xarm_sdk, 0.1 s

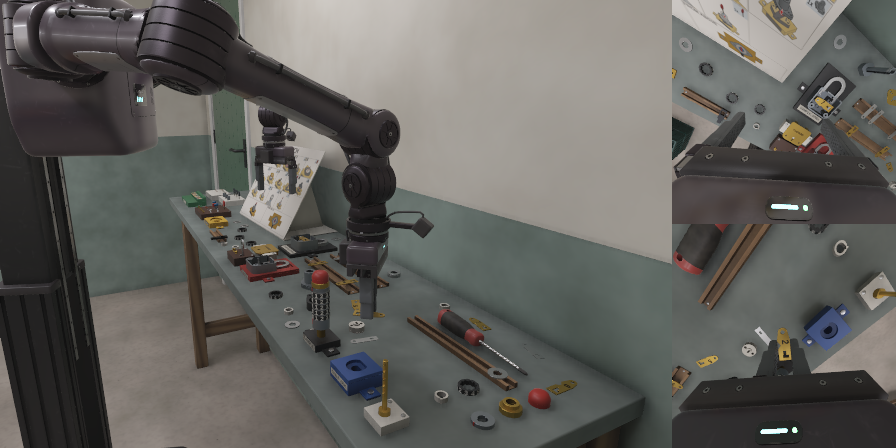R 537 -284 82, 1 -2 -100, -36 -93 2, 18. L 380 364 171, 0 0 -100, 77 -64 1, 110. Base. Camera 409 -974 411, 10 96 -26, 99 -11 -1
right.set_servo_cartesian([536.6, -284.4, 82.5, 179.1, -0.7, -21.2])
right.set_gripper_position(135)
left.set_servo_cartesian([380.0, 363.6, 171.1, 179.7, 0.0, 50.0])
left.set_gripper_position(850)
base.move(0.0, 0.0, 0.0)

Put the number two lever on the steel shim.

right.set_servo_cartesian([521.8, -255.6, 82.8, 178.7, -0.3, -0.2])
right.set_gripper_position(102)
left.set_servo_cartesian([380.4, 363.8, 171.0, 179.7, 0.0, 50.0])
